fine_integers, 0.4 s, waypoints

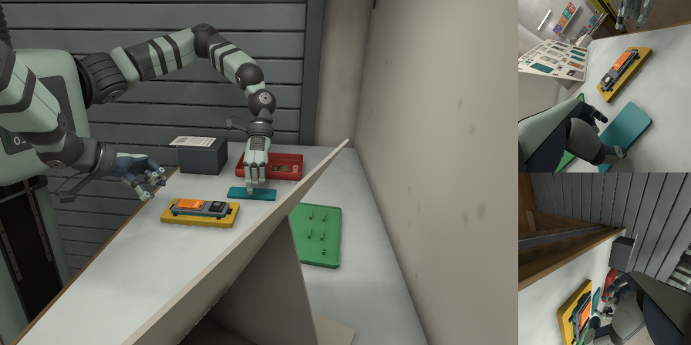R 333 86 56, 74 21 -64, -28 96 -1, 28, tips 13 11 90, 13 67 92, 5 37 62, -8 34 55. L 469 248 25, 1 -1 -100, -31 95 -1, 29, tips 13 -11 105, 12 -69 106, 6 -36 62, -8 -34 56. Base. Camera 773 -390 376, -37 83 -41, 91 41 1
33336,8577,5553,-3251,22468,1383,2817,1301,1118,9040,1321,6736,9188,497,3654,6225,-824,3360,5531,46899,24786,2507,-4905,30961,-103,2929,1276,-1072,10495,1236,-6895,10611,560,-3626,6232,-827,-3388,5575,0,0,0

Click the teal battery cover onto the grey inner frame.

33333,8579,5551,-3252,22468,1383,2833,1328,1072,9023,1317,6751,9191,499,3638,6183,-826,3360,5541,46905,24786,2500,-4904,30961,-104,5886,1271,1015,10324,1232,-8902,10420,561,-3628,6246,-825,-3389,5588,0,3,3
